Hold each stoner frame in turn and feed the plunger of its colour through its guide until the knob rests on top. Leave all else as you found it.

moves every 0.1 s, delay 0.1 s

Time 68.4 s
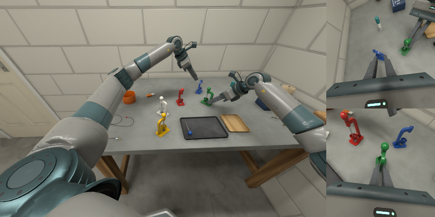C539 R577602392460577550578501563010e623575279 L558576425562577515504517401024e451554370

L504507501489494497500
L503505500494496499500
L502502500
hold
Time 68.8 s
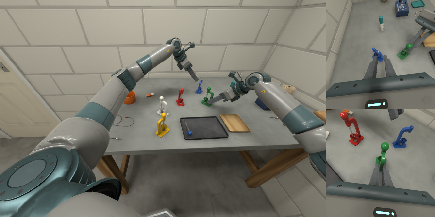C539 R577602392460577550578501563010e623574279 L560579426564577509513501401024e454556370

L500499498500500500500
hold
R500499499501500500513
hold
hold
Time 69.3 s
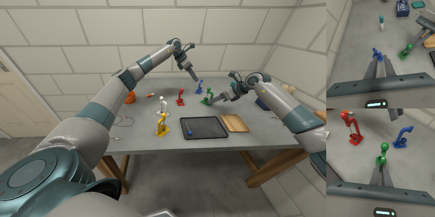C539 R577602392460577550578500563011e623575279 L560579426563577509513500401024e455556370

hold
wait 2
R504490492
R507481484500501500500
R503472471500504500500
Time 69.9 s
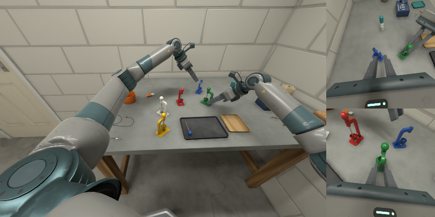C539 R577602392460576550578500563023e624575278 L560579426563577509513500401024e455556370

R494472460501508500500
R481477453502510500500
R471484451502511501503 L500498499
R464490451501511501500
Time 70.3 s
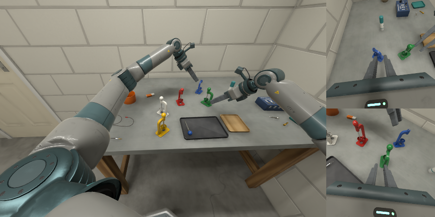C539 R576593380464576555583499556023e632573271 L560579426563577509513500401024e454556370

R461493451501512502500
R460494452501512501500
R459495451501512501500
R459495452501511501500
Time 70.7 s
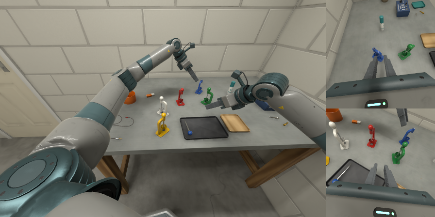C539 R563590363472574561590499543026e636574266 L560579427563577508513500401024e455556370

R459496452501511501500
R459497452501512501500
R460499453502512501500
R461502455502512501500
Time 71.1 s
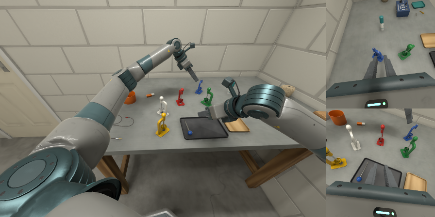C539 R549588346480573566596499530026e632574271 L560579427563577509513500401024e455556370

R465507459501512501500e470497527
R474514470501511501500e476492521
R484520481501509501500e487491512
R494517490e495495504
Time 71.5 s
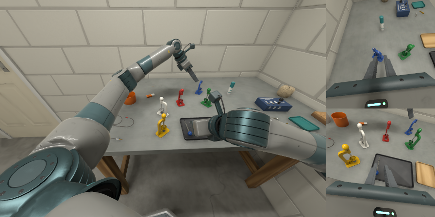C539 R536592332489571570599500515026e622574280 L560580427563577509513500401024e455557370

hold
R500501498
hold
hold
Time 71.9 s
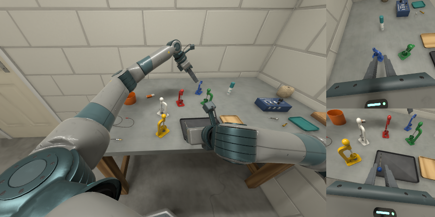C539 R535597330492570571599500511026e621573281 L560581427563577509513500401024e455557370

hold
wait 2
R500504500 L505508499
R500510502 L509517500
R500515504 L515528501
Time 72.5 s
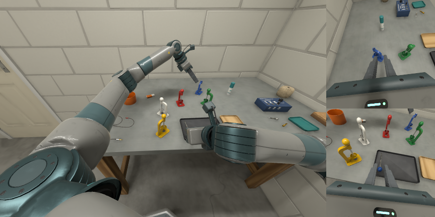C539 R535597331492570571599500511026e621573281 L561582427563577509513500401024e455557370

R500516504 L518531502
R500513504 L518530502
R499512502 L516524502
R500508501 L513517500
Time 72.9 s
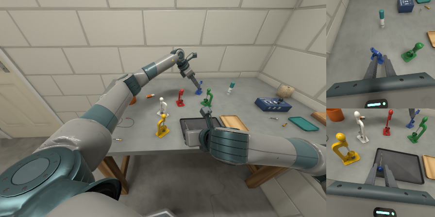C539 R535603332492570571599500511026e621577280 L566593428563577508513500401024e459562369

R500505500 L509511500
R500502500 L505505499
hold
hold
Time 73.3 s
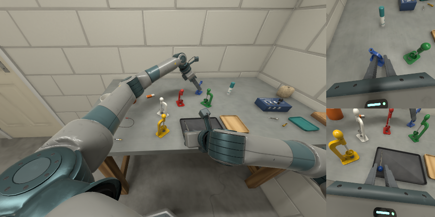C539 R534605333492570571599500511026e621579279 L569597428563577508513500401024e463564369

R500499499500500500475 L500498498500500500476
hold
hold
hold
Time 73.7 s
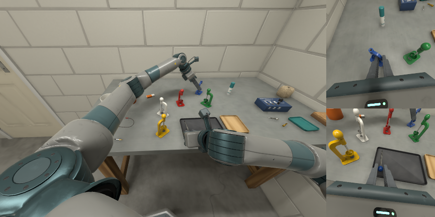C539 R534605333492570571599500511020e621580279 L569597428563577508513500401014e463564369

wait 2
R500489498498501501500 L499490496501500500500
R500478498497503503500 L498482492502502500500
R501467500493507506500e498471509 L493478484506507500500
R501462502490511509500e499457510 L489481476510512500500
R502458506488513511500e500449508 L485485469512516501500
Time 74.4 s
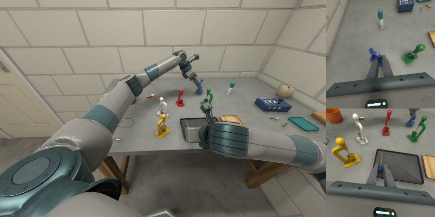C539 R535599333492573568600504507020e620575281 L569593426563577509510503401014e461563369

R503457508487514513500 L484488465513517501500
R505456510487514513500 L484489463513518501500
R506457511488514513500 L484490463513517501500
R506457512488514512500e501458499 L483490463513518502500
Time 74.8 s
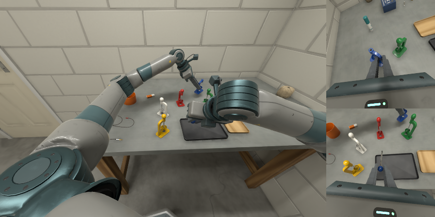C539 R536585336491582557598518489020e619560284 L563589415564576509491519402014e449563369

R506458513488514512500e503448495 L483490463513517502500
R506456513488514512500e501451495 L483490462513518502500
R506457513488514513500 L483490462513518501500
R506458514488514513500 L483491463513518501500
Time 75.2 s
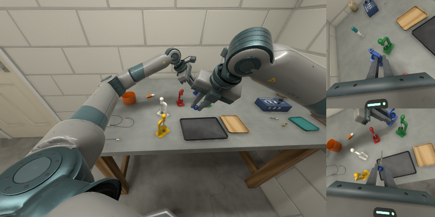C539 R538570341488588545591529469020e619543284 L557585403565576508471534411014e439563368

R506459515488514512500 L483491463512517501500
R506460516488514512500e490470500 L484491464513517502500
R507462517488514512500e490469499 L484491465513517502500
R509469518488514512500e489476501 L486492468513517502500
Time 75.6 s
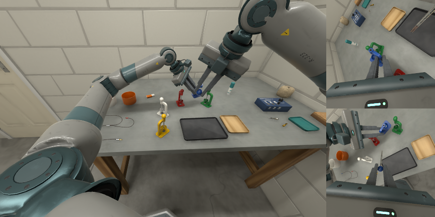C539 R540556347480592533578535449020e615534284 L551583390565576507453547425014e431562367

R509480519489514512500 L488493472512517501500
R508495519491511510500 L490494477511515501500
R507505515494508507500 L492495481509512501500
R504507508 L495496487506508501500
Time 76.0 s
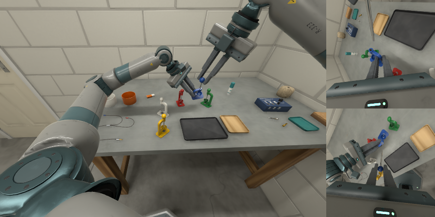C539 R543548354472593524563537432020e612528285 L547580380565576506439557444014e425561365

R502504503
hold
hold
R500499498
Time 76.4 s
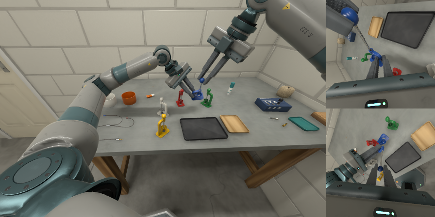C539 R544550357470593522560537429020e612530286 L545580377565576505435559452014e424561365

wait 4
R500500498
R500501498
R501502499
R502503501
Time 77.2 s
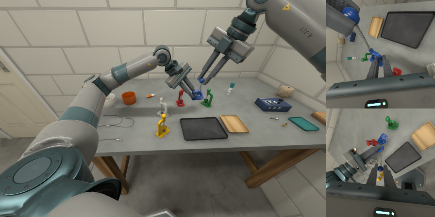C539 R543550356470593522560537429020e612530286 L545580377565576505435559452014e424561365

R502504502
R502504502
R501502501
hold
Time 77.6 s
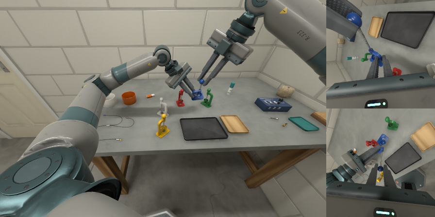C539 R544552357470593522560537429020e612531286 L545580377565576505435559452014e424561365

hold
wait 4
R501503503499501500500
R503508507498501499500
R505515512
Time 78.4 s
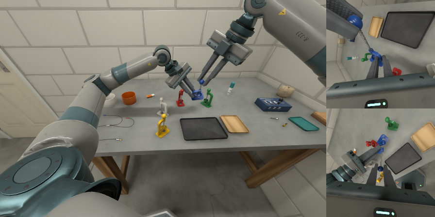C539 R544552358470593522560536429020e612531286 L545580377565576505435559452014e424561365

R507519514
R508521515
R508521515
R507520515 L500498498
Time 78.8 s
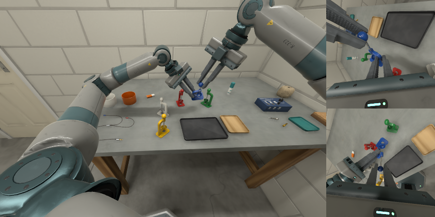C539 R546559363471593521560535428020e610534288 L545580377565576505435559452014e424561365

R506518513
R505513510
R504509506
R503506503
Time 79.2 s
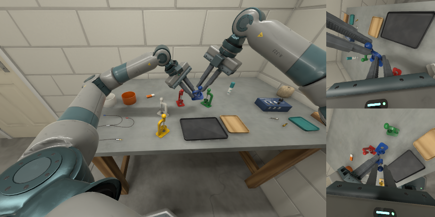C539 R548565368471593520560535428020e609538289 L545580377565576505435559452014e424561365

R502503502
hold
hold
hold
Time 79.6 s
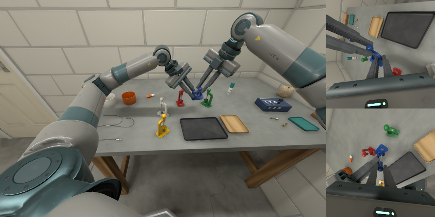C539 R549567370471593521560535428020e609539290 L545580377565576505435559452014e424561365

R500499498501500500514
hold
hold
hold
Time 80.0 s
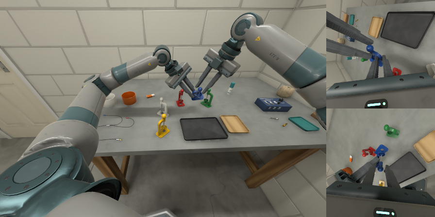C539 R549567370471593521560535428034e609539289 L545580377565576505435559452014e424561365

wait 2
R501491495 L504500506497496499500
R503482491 L508501514493491499500
R506473483 L512503522490487499500
R509471476 L514503527488484499500
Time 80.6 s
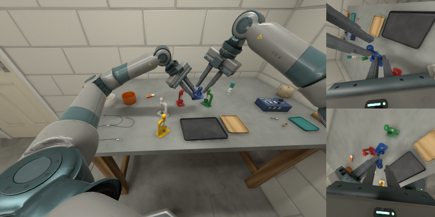C539 R549565369471593521560535428034e610538289 L546580379565576505437557447014e425561365

R512472471 L516504531487483498500
R514476470 L517504534486482498500
R513482472 L518505536487482498500
R511487477 L518506536487482499500
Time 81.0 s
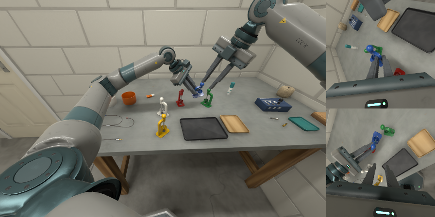C539 R553556360471593522560535428034e615533284 L552582390565576505451547427014e432563367

R507491485 L518506536487482499500
L518506536487482499500
L518506536487482499500
L518506536487482499500
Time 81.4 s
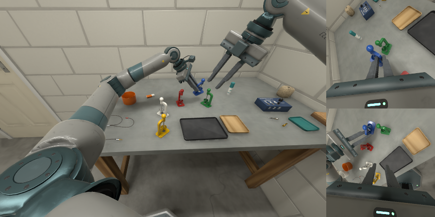C539 R556552355471593522560535428034e619532281 L558584404565576506469534411014e441563369

L518506536487481498500
L518507535487481498500
L517508534487482498500
L515510531487482499500
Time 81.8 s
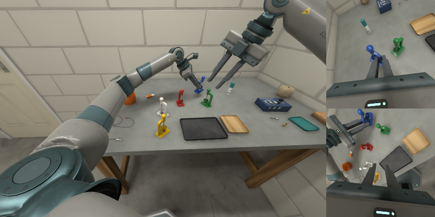C539 R556552355471593521560535428034e619532281 L564588417564576507490517402014e452563369

L512514525489484499500
L509517518491487499500
L506517510495492499500
L503515504498496500500
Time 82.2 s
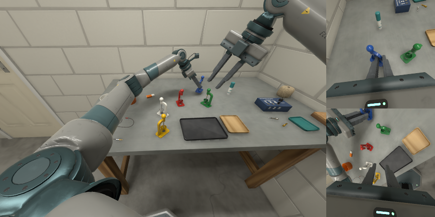C539 R555552355471593521560535428034e619532281 L569593427564577508510502400014e462563369

L501509500
hold
hold
hold
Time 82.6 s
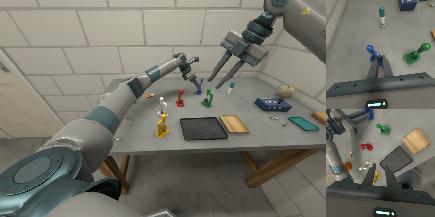C539 R555552355471593521560535428034e619532281 L570597428564577508513500401014e463565369

L500499498500500500510
L500499498500500500508
hold
hold
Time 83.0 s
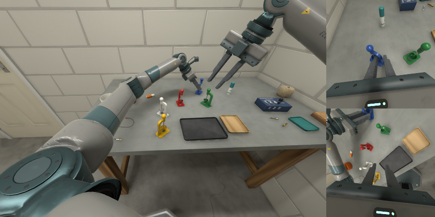C539 R555552355471593521560535428034e619532281 L569597428564577508513500401022e463565369

L500498499
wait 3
L494491497
L487482496
L478471494
L473463492
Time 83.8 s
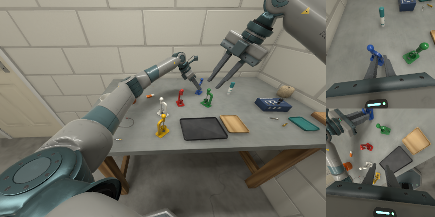C539 R555552355471593521560535428034e619532281 L567595428563577508513500401022e461564369

L471457488
L473456485500500500523
L476457483
L478461483
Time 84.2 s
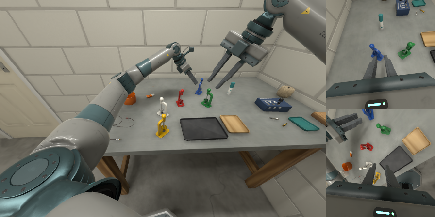C539 R555552355471593521560535428034e619532281 L558581425564577509514500401043e452559370

L481467485
L486474488
L492484492
hold
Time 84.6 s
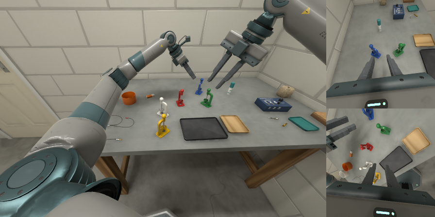C539 R556552355471593521560535428034e619532281 L551570420564577509514501401045e445554369

hold
L500498499
hold
L500498498
